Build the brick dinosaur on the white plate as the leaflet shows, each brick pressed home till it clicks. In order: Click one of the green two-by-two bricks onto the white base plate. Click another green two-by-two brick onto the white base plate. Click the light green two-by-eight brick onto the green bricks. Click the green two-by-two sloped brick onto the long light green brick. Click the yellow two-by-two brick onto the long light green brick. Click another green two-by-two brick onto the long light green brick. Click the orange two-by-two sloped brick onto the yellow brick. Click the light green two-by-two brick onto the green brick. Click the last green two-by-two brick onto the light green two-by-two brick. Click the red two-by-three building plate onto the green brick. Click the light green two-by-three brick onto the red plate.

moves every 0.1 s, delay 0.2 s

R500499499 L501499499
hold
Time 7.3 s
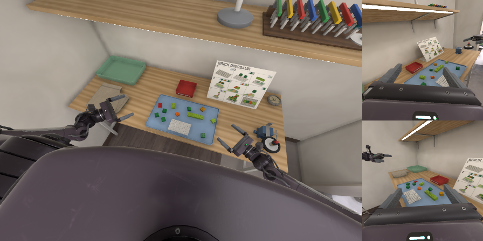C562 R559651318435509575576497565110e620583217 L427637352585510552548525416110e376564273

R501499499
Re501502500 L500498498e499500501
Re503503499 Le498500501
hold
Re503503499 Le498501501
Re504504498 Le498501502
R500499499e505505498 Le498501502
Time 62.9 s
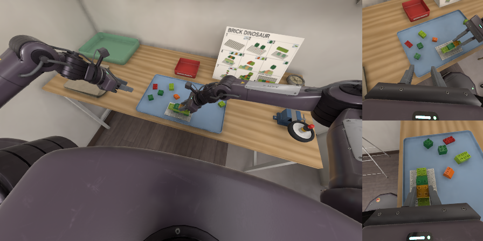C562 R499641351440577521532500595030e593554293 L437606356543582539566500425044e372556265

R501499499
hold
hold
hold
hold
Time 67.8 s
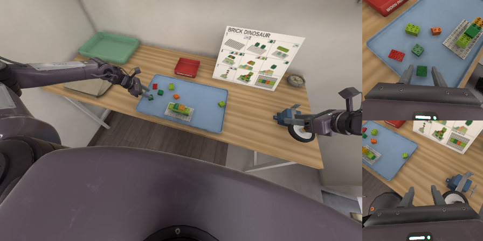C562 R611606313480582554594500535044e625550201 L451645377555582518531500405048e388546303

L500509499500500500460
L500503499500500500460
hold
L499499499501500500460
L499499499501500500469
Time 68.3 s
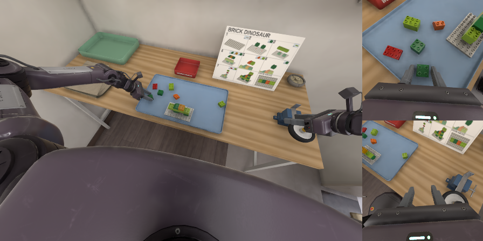C562 R611606313480582554594500535044e625550201 L451652377555582518531500405036e391549306

hold
hold
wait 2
L501489499
L503477498500501500500
L511465493500505500500
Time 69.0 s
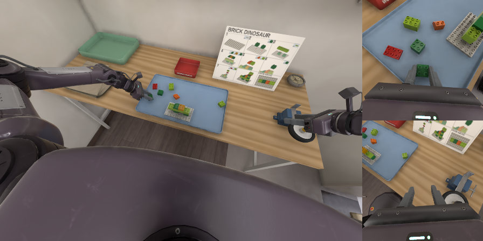C562 R611606313480582554594500535044e625550201 L451651377555582518531500405030e390549305

L521459486500509500500
R500499499 L533464480499512500500
L541474476499514500500e508489509
L546482474500515500500e514488514
L547488473500515500500
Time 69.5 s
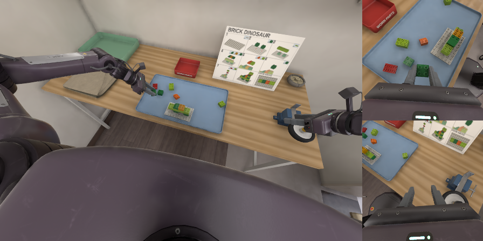C562 R611606313480582554594500535044e625550201 L462633371557582510517500401030e388543303

L547493472500515499500
L547497472500516499500
L544499474500515500500
L540502476500514500500
L531504480500513500500
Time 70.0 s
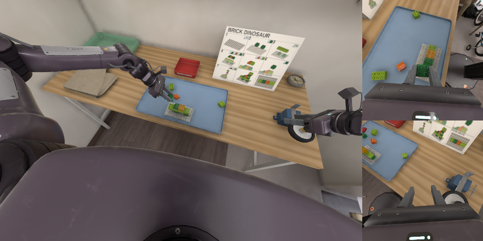C562 R611606313480582554594500535044e625550201 L488629356557582493487500401030e397540311

L522505485500511499500
L513505491500507499500
L506505495500504500500
L502503498
L500502499
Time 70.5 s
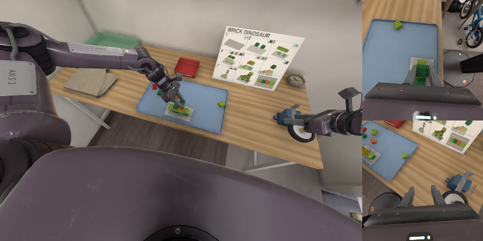C562 R611606313480582554594500535044e624550200 L502632348555582482469500405030e407540319

hold
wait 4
L498499499
hold
hold
hold
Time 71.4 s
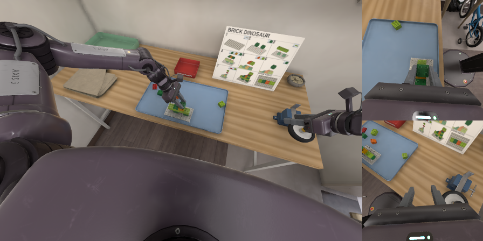C562 R611606313480582554594500535044e625550200 L502633348555582482468500405030e409541320

L505499498
L512499496
L516503495
L515508495
L508512497
